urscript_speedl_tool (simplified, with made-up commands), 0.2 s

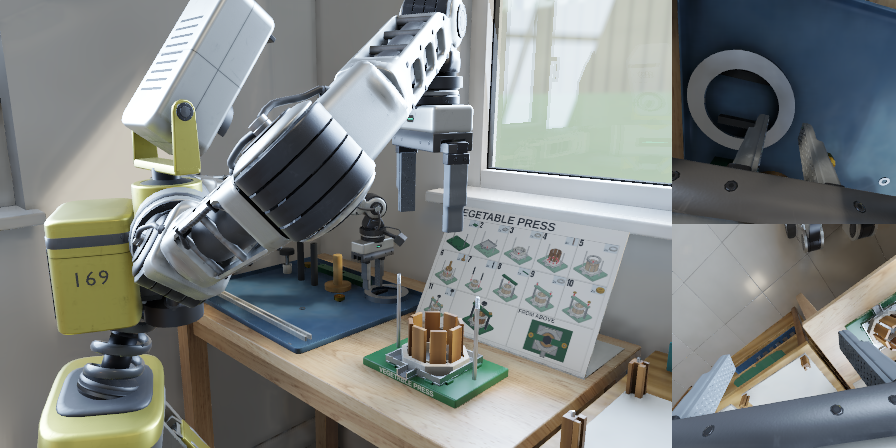R 106 131 639, 0 100 0, -29 0 96, 110. L 90 483 1408, 0 100 0, -76 0 -65, 33. Base. Camera 535, 0 22 98, 100 2 0

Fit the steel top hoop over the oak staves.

right: speedl(in_tool([0.000, 0.000, 0.000, 0.00, 0.00, 0.00]), a=5)
right: rq_move(0)
left: speedl(in_tool([0.007, 0.006, 0.055, 0.00, 0.00, 0.00]), a=5)
left: rq_move(179)
set_base([0.000, 0.000, 0.00])
